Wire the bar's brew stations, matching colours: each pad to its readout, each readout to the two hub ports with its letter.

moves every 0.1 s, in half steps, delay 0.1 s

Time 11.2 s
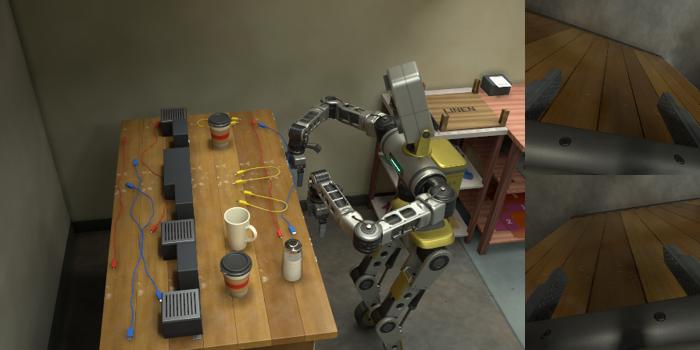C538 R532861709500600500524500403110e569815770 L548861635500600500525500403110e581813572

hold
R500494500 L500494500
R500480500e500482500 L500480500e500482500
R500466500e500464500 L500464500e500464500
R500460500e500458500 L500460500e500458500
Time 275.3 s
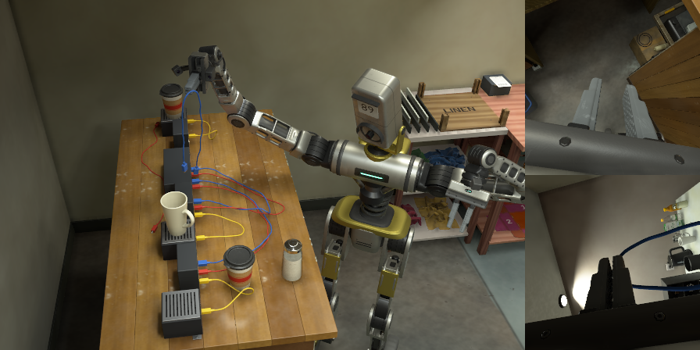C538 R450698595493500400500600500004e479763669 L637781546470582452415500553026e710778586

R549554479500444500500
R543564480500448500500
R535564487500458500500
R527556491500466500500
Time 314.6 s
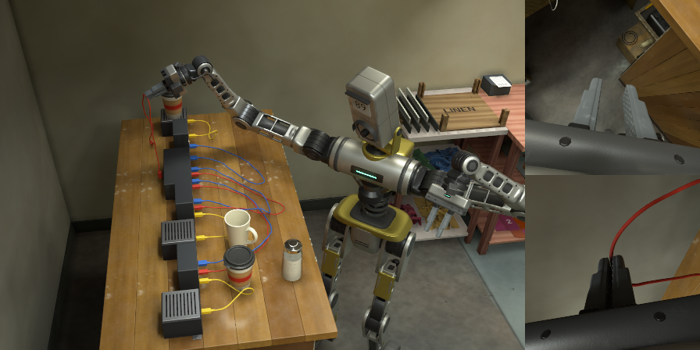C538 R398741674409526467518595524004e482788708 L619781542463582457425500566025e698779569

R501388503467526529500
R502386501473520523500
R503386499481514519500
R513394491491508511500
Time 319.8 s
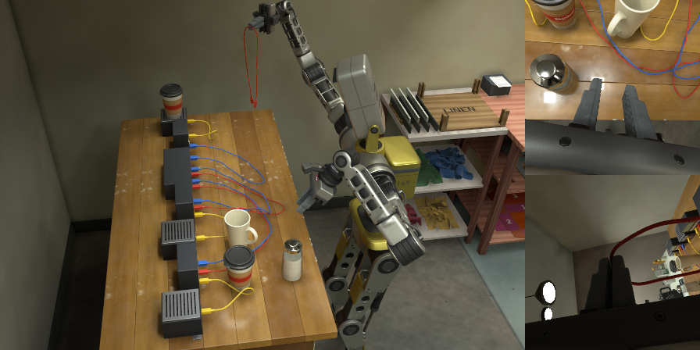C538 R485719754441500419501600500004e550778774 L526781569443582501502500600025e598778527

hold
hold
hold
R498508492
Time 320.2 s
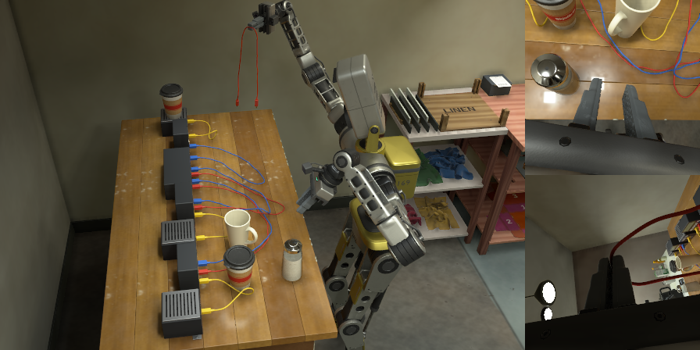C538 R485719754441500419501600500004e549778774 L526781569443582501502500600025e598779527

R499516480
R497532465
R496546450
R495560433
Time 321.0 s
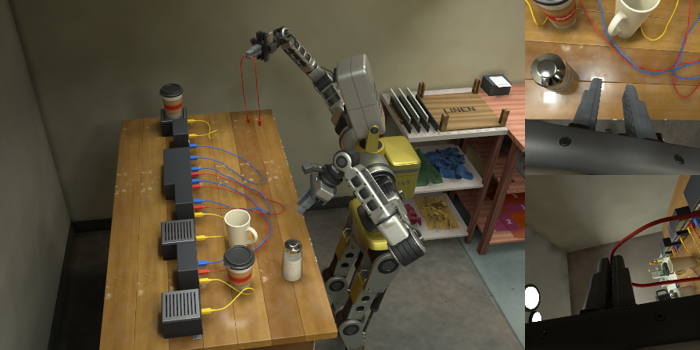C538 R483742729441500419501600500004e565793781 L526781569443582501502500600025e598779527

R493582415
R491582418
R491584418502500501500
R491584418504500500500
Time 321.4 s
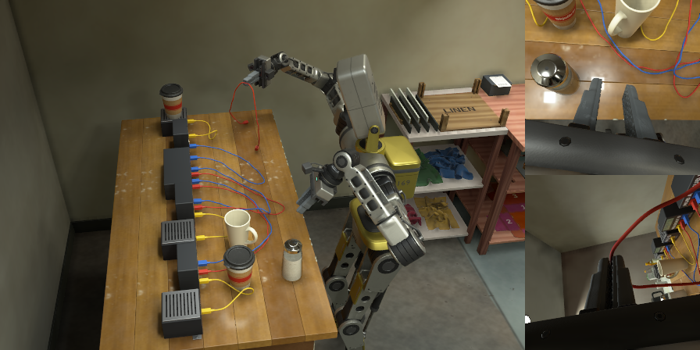C538 R481760710441500419500600500004e570795782 L526781569443582501502500600025e598779527

R491582418509498501500
R492580419520496499500
R492576419533494497500
R491574421544490498500
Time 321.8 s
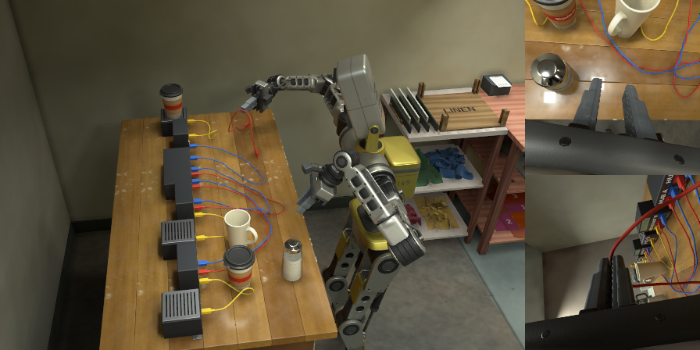C538 R479780689444516419501598519004e562795781 L526781569443582501502500600025e598779527

R490574423554488497500e417486470
R490574427560490498500e407474457
R492570428564490501500e405470448
R491572425565488502500e400466434
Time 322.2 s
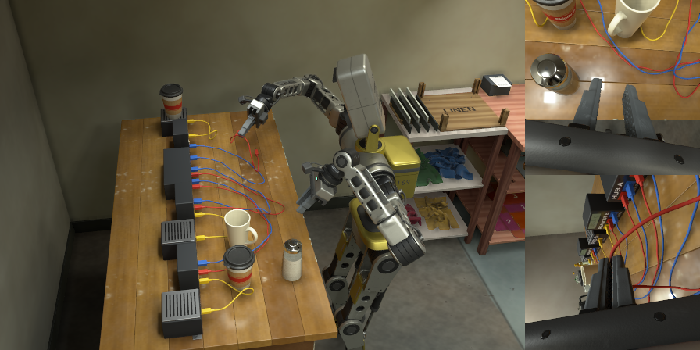C538 R477796673451552430498579561004e542791772 L526781569443582501501500600025e598779527

R491570425565488502500
R493570426564488503500
R494570427561488506500
R494562432555490507500
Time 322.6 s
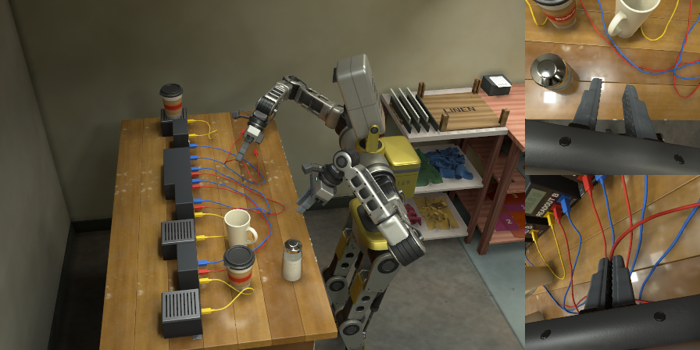C538 R475810658455576454490547588004e521783751 L526781569443582501501500600025e598778527

R495554442548492507500
R497544453539492506500e466472409
R497538460533492504500
R498528470526494505500
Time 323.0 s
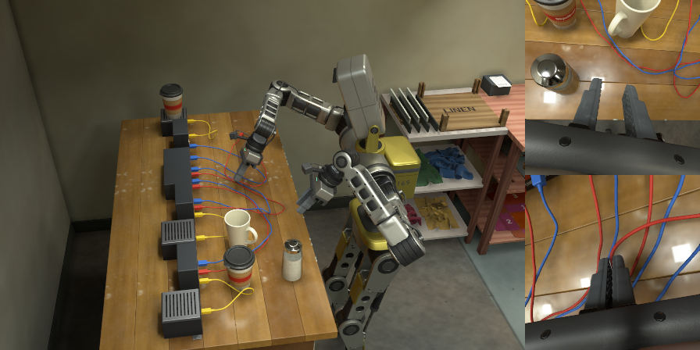C538 R474820647453585478483516597004e512777731 L526781569443582501501500600025e598779527

R498522477519496503500
R498514485511498502500
R499508490506498502500
R500504496
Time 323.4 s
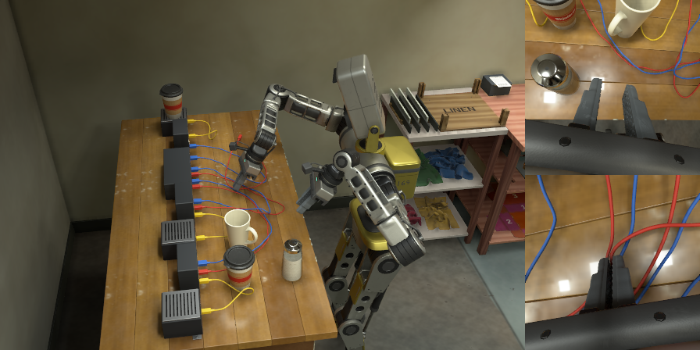C538 R474824644452586486481506598004e511776723 L526781569443582501502500600025e598779527

R501502498
hold
hold
R500500500500500500523
hold
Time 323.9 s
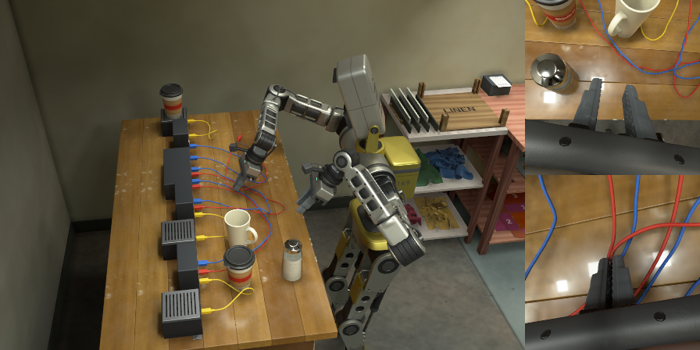C538 R474824643452586486480505598004e511776723 L526781569443582501502500600025e598779527

hold
hold
hold
R500492500
R502480501
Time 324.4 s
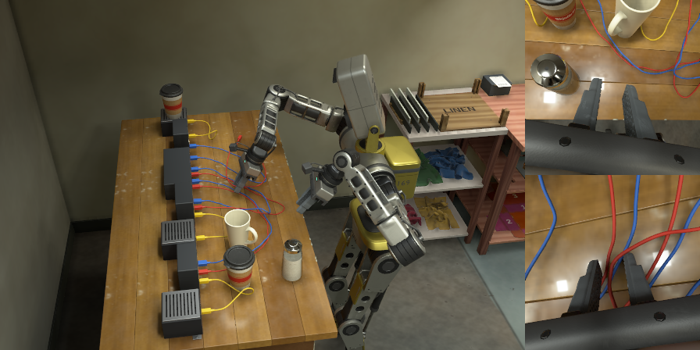C538 R474824643452586486480505598027e511776723 L526781569443582501502500600025e598779527

R506466509500508500500
R514456519502516501500
R525460540501532503500
R533470564501548506500
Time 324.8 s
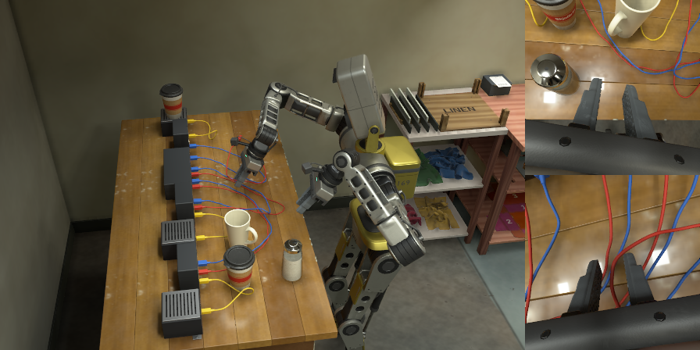C538 R477815648449586493494505600027e513771724 L526781569443582501502500600025e598779527

R531482584501558506500
R527490596504562505500
R520494603505566503500e518478528
R514496604505566503503e525468528
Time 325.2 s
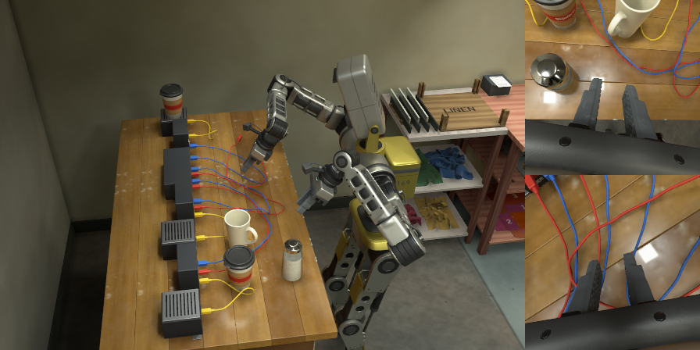C538 R483812665448584515532504595027e516766730 L526781569443582501502500600025e598779527

R509498605507566504500e534454524
R503500606507566504500e539450520
R497500605506568502500e534460517
R493502603506568502500e525474513
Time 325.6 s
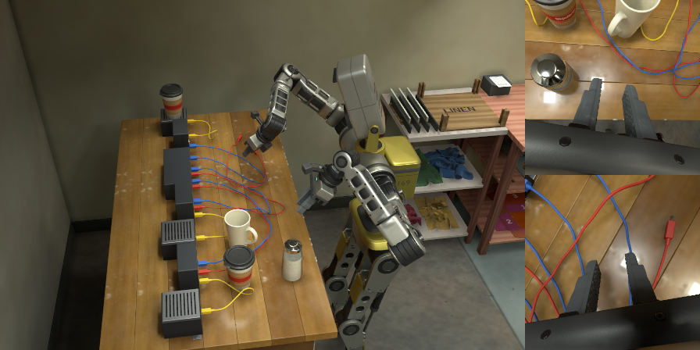C538 R484812688459581542574502567030e524757735 L526781569443582501502500600025e598779527

R484506599506566502500e510494514
R478508593507564500500e498510511
R471512582507560500500
R464512567507556500500
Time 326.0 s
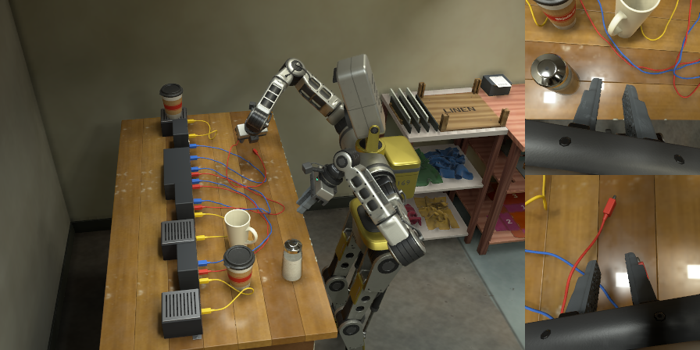C538 R480813710485579560597501523030e524758737 L526781569443582501502500600025e598779527

R468510546506544499500
R476508527503528499500
R485504512502514501500
hold
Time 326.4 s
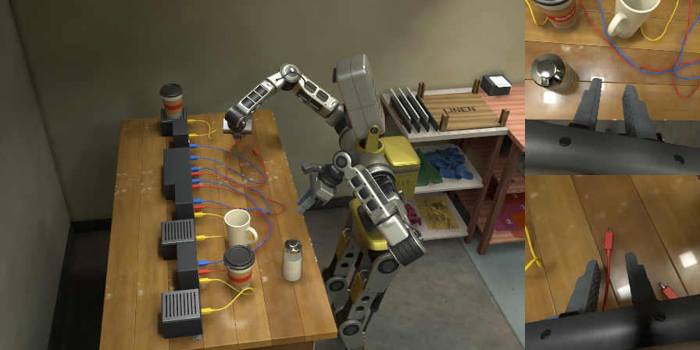C538 R474815719505577564600500493030e521761735 L526781569443582501502500600025e598779527

hold
hold
R500500500
R501504503
R501512513500498500500
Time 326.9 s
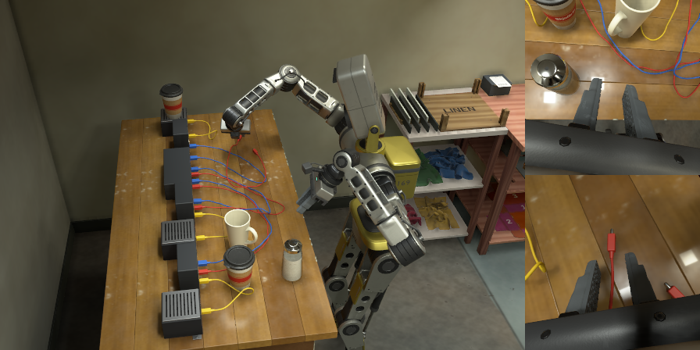C538 R474816719504577564600500493030e521761735 L526781569443582501502500600025e598779527

R501522524500496500500
R502532537500492500500
R504538543501492498500
R503538535501494498500
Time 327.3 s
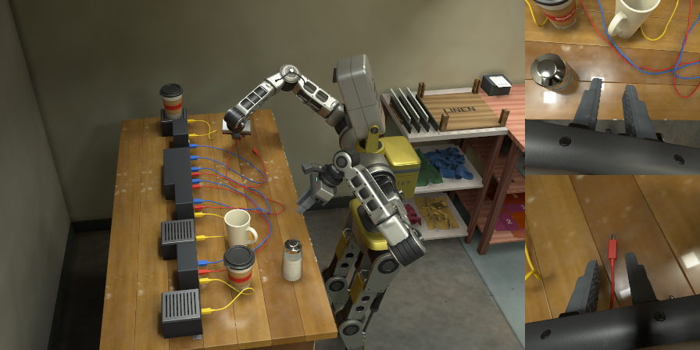C538 R474821725502577564600500497030e522764741 L526781569443582501502500600025e598779527

R500530522
R500518512
R500510504
hold
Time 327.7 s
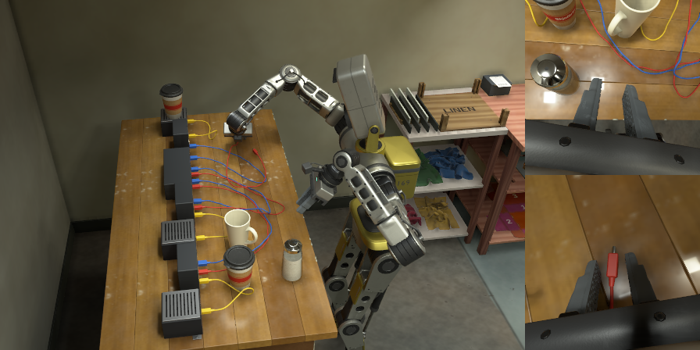C538 R474827730501576565600500499030e523766744 L526781569443582501502500600025e598779527

hold
R500502500500500500471
hold
hold
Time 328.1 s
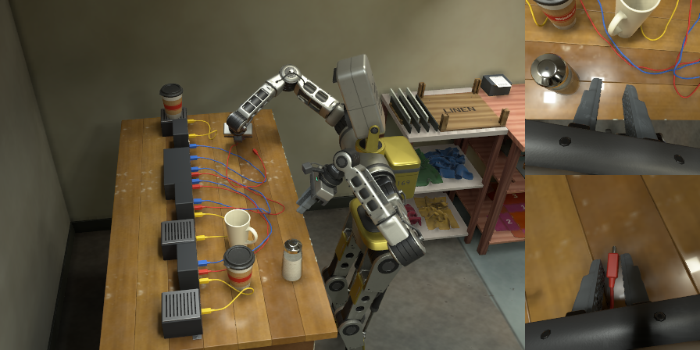C538 R474827730501576565600500499011e523766744 L526781569443582501502500600025e598779527

hold
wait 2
R500492500
R498482499498496499500
R492470490499488502500
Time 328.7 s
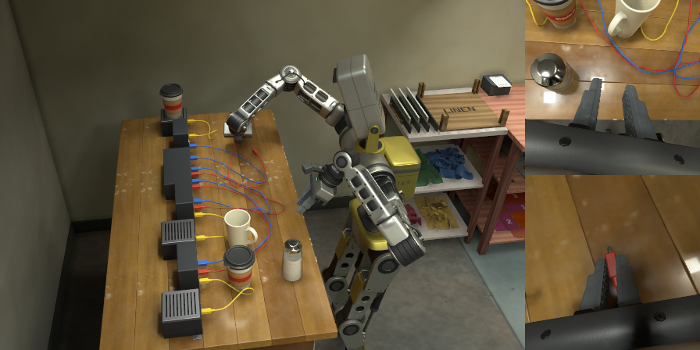C538 R474826730501576565600500499010e523765744 L526781569443582501502500600025e598779527

R485466479500476500500
R476470463500460500500
R468478451500448500500e505480489
R462484445500442500500e503482488
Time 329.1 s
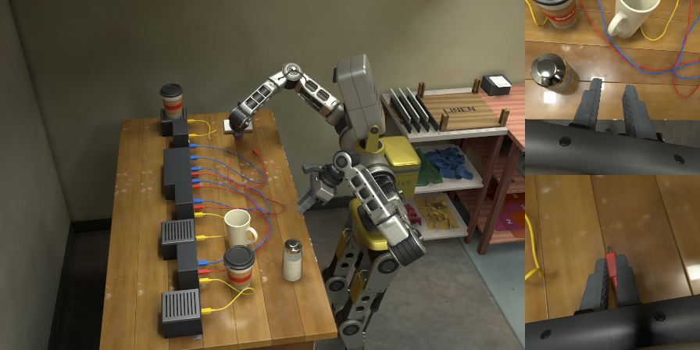C538 R470820724486577563597500523010e524762742 L526781569443582501502500600025e598778527

R461488442500440500500
R461492439499438502500
R462492437499438502500
R464492437500438500500
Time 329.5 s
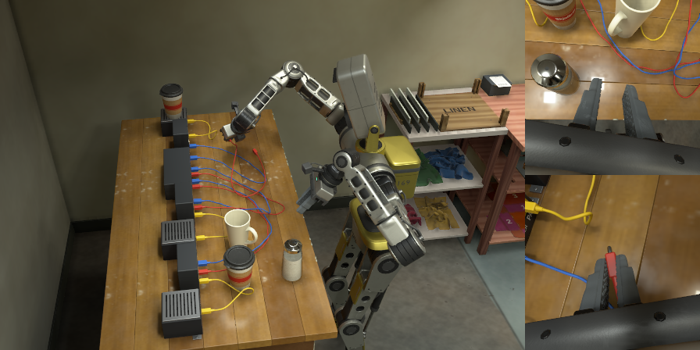C538 R461817711459577550577500564010e524760741 L526781569443582501502500600025e598779527

R466492435500438500500
R464494437498438499500
R464496437497438501500e500506507
R467496436499440502500
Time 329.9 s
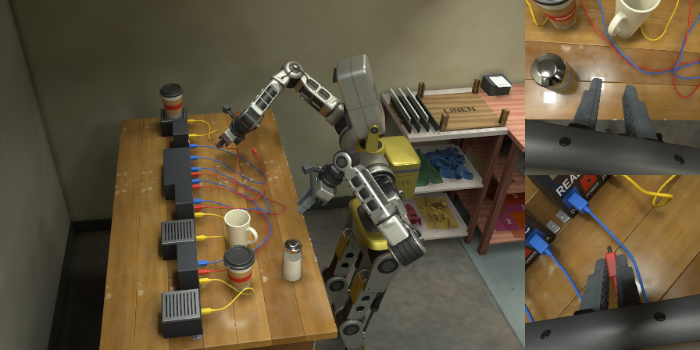C538 R454815696441577525539500592010e524762743 L526781569443582501502500600025e598778527

R470496436500440500500
R470504440500446500500
R469512449499454502500
R469518463500468500500
